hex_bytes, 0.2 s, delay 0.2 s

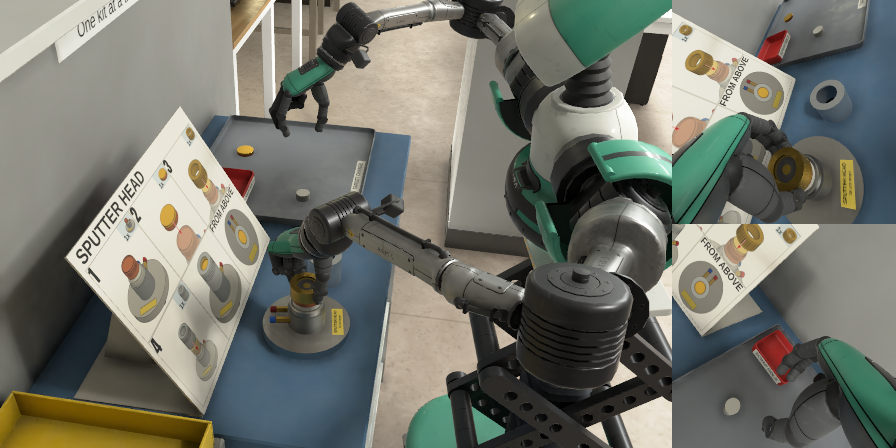R -46 632 1207, 0 100 0, -97 0 -24, 50, tips 15 14 124, 23 79 125, 6 79 125, -10 40 66, -22 39 60. L -23 699 814, 0 100 -1, 54 -1 -84, 44, tips 16 -18 124, 24 -76 125, 7 -77 125, -10 -43 56, -22 -42 51. Base. Camera 1643, 2 58 81, 100 -3 0

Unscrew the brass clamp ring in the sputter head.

80080080080080080079F8008008008008008008008008008008008008008008007F48037FF7F980A3A7B31800800800800800800800800800800800800800800800800800800
